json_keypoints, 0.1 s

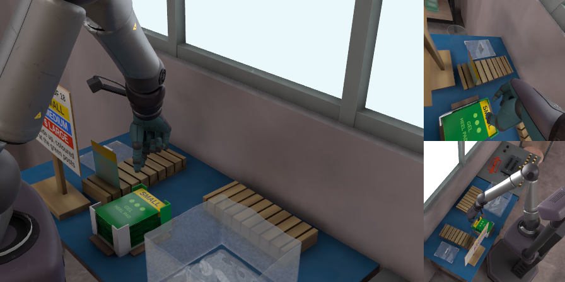R 379 191 137, -25 -19 -95, 55 78 -30, 15, tips 15 26 124, 15 68 125, 6 44 74, -10 40 66, -22 40 59. Base. Camera 51 -711 707, 43 77 -48, 87 -49 1
{"arm": {"points": [408.4, 213.8, 250.7, 369.2, 177.1, 142.0, 388.6, 204.3, 131.4], "thumb": [15.1, 25.8, 124.0], "index": [15.4, 67.9, 125.0], "middle": [6.1, 43.6, 74.1], "ring": [-10.2, 40.0, 66.0], "little": [-21.8, 39.6, 59.1]}, "base": [0.0, 0.0, 0.000]}

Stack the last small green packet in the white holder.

{"arm": {"points": [399.9, 227.5, 261.5, 368.7, 186.7, 151.7, 381.5, 217.4, 142.1], "thumb": [15.2, 25.6, 124.0], "index": [15.3, 67.8, 124.9], "middle": [5.7, 43.0, 73.8], "ring": [-10.3, 40.2, 65.5], "little": [-21.6, 39.6, 59.2]}}
